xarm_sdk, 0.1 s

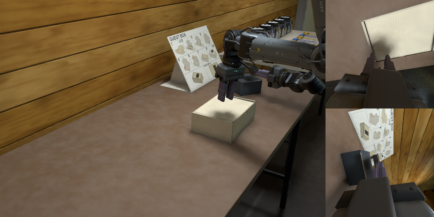R 388 -270 127, 99 -12 0, 0 0 100, 0. L 281 190 162, 10 0 -99, -26 -97 -3, 30. Base. Camera -320 1204 611, 61 -69 -39, -74 -67 1
right.set_servo_cartesian([388.4, -270.1, 127.5, 90.2, 0.0, 83.2])
right.set_gripper_position(4)
left.set_servo_cartesian([281.1, 189.6, 162.4, -178.2, -5.7, -15.1])
left.set_gripper_position(274)
base.move(0.0, 0.0, 0.0)

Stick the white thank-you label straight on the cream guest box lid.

right.set_servo_cartesian([383.4, -269.1, 161.5, 90.0, 0.0, 83.3])
right.set_gripper_position(44)
base.move(0.2, 0.1, 0.0)
